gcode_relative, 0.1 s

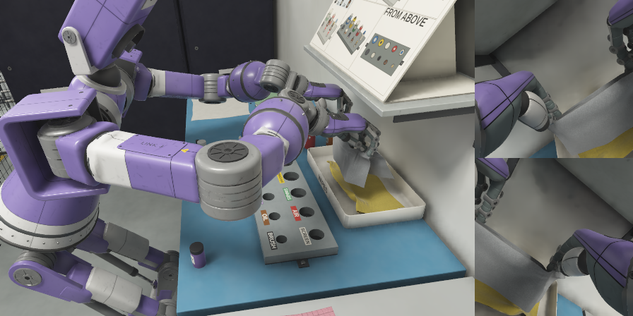R 666 -85 163, 40 1 -91, 91 2 40, 0, tips 9 63 118, 22 55 124, 4 75 124, -13 65 122. L 680 75 168, 40 -4 -91, -91 10 -41, 0, tips 7 -46 121, 19 -47 125, 4 -61 124, -12 -51 122. Base. Camera 338 -757 597, 5 85 -52, 99 -11 -8

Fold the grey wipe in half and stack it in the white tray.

T1 G91 G1 X10.4 Y-0.1 Z-4.8
T2 G91 G1 X9.2 Y0.7 Z-4.3
